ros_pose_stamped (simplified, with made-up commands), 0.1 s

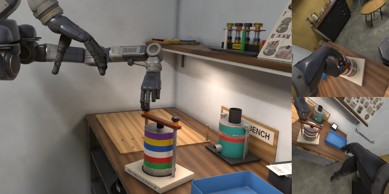R 339 -431 474, 0 0 -100, 100 0 0, 96, tips 15 -12 123, 21 106 124, 4 106 125, -13 107 122, -28 104 102. L 583 -81 270, 0 -1 -100, 34 94 -1, 20, tips 16 -30 124, 25 -65 125, 6 -65 125, -10 -43 56, -22 -42 51. Base. Camera 379 -1206 589, 17 96 -24, 99 -17 2
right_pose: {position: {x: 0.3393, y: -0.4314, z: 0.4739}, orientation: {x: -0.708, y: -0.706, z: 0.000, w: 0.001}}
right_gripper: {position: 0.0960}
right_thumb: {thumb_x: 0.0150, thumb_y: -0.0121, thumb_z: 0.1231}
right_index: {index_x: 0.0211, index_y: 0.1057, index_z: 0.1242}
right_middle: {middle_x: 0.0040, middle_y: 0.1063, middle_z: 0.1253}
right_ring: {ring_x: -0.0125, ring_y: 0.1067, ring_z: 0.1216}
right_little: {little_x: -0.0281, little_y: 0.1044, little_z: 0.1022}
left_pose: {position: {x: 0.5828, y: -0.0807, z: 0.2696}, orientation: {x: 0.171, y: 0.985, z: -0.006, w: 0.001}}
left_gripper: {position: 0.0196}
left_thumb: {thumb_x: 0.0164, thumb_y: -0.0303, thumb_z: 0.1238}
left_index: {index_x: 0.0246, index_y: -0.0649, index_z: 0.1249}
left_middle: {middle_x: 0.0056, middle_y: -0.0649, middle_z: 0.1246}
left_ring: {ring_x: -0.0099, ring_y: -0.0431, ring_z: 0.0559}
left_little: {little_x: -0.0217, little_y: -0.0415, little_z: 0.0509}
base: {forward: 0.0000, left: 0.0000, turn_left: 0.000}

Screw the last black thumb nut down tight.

right_pose: {position: {x: 0.3394, y: -0.4311, z: 0.4740}, orientation: {x: -0.708, y: -0.706, z: 0.000, w: 0.001}}
right_thumb: {thumb_x: 0.0149, thumb_y: -0.0120, thumb_z: 0.1231}
left_pose: {position: {x: 0.5817, y: -0.0815, z: 0.2708}, orientation: {x: 0.152, y: 0.988, z: 0.000, w: 0.000}}
left_gripper: {position: 0.0050}
left_thumb: {thumb_x: 0.0164, thumb_y: -0.0483, thumb_z: 0.1173}
left_index: {index_x: 0.0226, index_y: -0.0564, index_z: 0.1219}
left_middle: {middle_x: 0.0056, middle_y: -0.0564, middle_z: 0.1211}
left_ring: {ring_x: -0.0100, ring_y: -0.0434, ring_z: 0.0557}
left_little: {little_x: -0.0211, little_y: -0.0407, little_z: 0.0516}
base: {forward: 0.0002, left: 0.0000, turn_left: 0.000}
